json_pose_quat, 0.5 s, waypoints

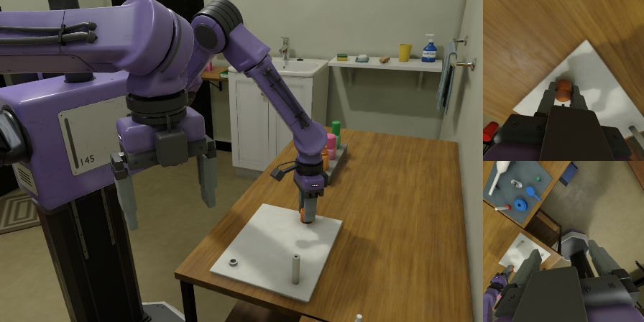R 556 -150 329, 0 0 -100, -36 -93 0, 94. L 459 339 33, 0 0 -100, 79 -61 0, 31. Base. Camera 921 -404 595, -62 66 -43, 74 67 -3
{"right": {"position": [0.556, -0.150, 0.329], "rotation": [0.001, 0.984, -0.181, -0.002], "gripper": 0.094}, "left": {"position": [0.459, 0.339, 0.033], "rotation": [0.000, 0.899, 0.439, 0.000], "gripper": 0.031}, "base": [0.000, 0.000, 0.000]}

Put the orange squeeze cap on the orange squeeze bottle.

{"left": {"position": [0.446, 0.369, 0.066], "rotation": [0.000, 0.829, 0.559, -0.001], "gripper": 0.026}, "base": [0.000, 0.000, -0.001]}
